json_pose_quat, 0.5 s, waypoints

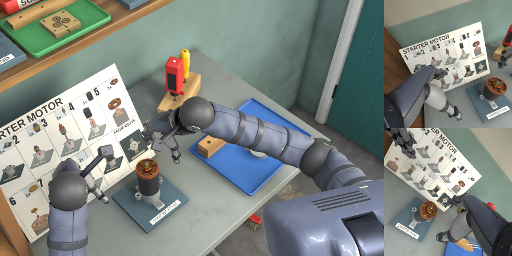R 612 -16 198, 0 -4 -100, 95 30 -1, 78, tips 16 0 124, 24 93 125, 6 94 125, -10 40 66, -21 39 59. L 595 183 207, 9 -38 -92, -97 -24 0, 96, tips 15 12 123, 21 -106 124, 4 -106 125, -13 -107 122, -28 -104 102. Base. Camera -82 304 1145, 57 -33 -75, -49 -87 1
{"right": {"position": [0.612, -0.016, 0.198], "rotation": [0.011, 0.593, 0.805, -0.015], "gripper": 0.078, "thumb": [0.016, 0.000, 0.124], "index": [0.024, 0.093, 0.125], "middle": [0.006, 0.094, 0.125], "ring": [-0.010, 0.040, 0.066], "little": [-0.021, 0.039, 0.059]}, "left": {"position": [0.595, 0.183, 0.207], "rotation": [0.124, 0.771, -0.604, 0.158], "gripper": 0.096, "thumb": [0.015, 0.012, 0.123], "index": [0.021, -0.106, 0.124], "middle": [0.004, -0.106, 0.125], "ring": [-0.013, -0.107, 0.122], "little": [-0.028, -0.104, 0.102]}, "base": [0.000, 0.000, 0.000]}

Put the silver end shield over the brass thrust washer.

{"right": {"position": [0.609, -0.132, 0.155], "rotation": [0.008, 0.702, 0.712, -0.011], "gripper": 0.070, "thumb": [0.015, 0.003, 0.125], "index": [0.023, 0.092, 0.125], "middle": [0.006, 0.092, 0.125], "ring": [-0.010, 0.040, 0.067]}, "left": {"position": [0.595, 0.182, 0.208], "rotation": [0.123, 0.771, -0.604, 0.158]}}
